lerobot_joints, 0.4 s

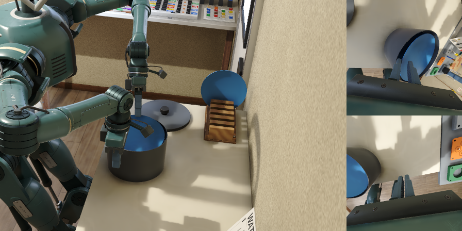R joints 117 68 -119 129 -84 81 -122, 344 -271 183, -1 0 -100, 0 -100 0, 5. L joints 99 42 -112 126 -98 42 -85, 362 34 148, 10 -51 -85, 14 -84 52, 17. Torso joints 410. Base. Camera 518 -1336 1081, -2 83 -56, 99 8 8
{"right_j1.pos": 117.1, "right_j2.pos": 68.3, "right_j3.pos": -119.1, "right_j4.pos": 129.2, "right_j5.pos": -84.4, "right_j6.pos": 81.5, "right_j7.pos": -122.3, "right_grip.pos": 4, "left_j1.pos": 98.9, "left_j2.pos": 42.2, "left_j3.pos": -112.2, "left_j4.pos": 126.5, "left_j5.pos": -97.9, "left_j6.pos": 41.9, "left_j7.pos": -84.7, "left_grip.pos": 16, "t1.pos": 410.2, "forward.pos": 0.0, "left.pos": 0.0, "turn_left.pos": 0.0}

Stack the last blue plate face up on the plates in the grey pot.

{"right_j1.pos": 117.1, "right_j2.pos": 68.3, "right_j3.pos": -119.1, "right_j4.pos": 129.2, "right_j5.pos": -84.4, "right_j6.pos": 81.4, "right_j7.pos": -122.3, "right_grip.pos": 7, "left_j1.pos": 107.5, "left_j2.pos": 48.3, "left_j3.pos": -111.6, "left_j4.pos": 128.4, "left_j5.pos": -94.8, "left_j6.pos": 53.1, "left_j7.pos": -88.5, "left_grip.pos": 16, "t1.pos": 410.2, "forward.pos": -0.1, "left.pos": 0.1, "turn_left.pos": 0.0}
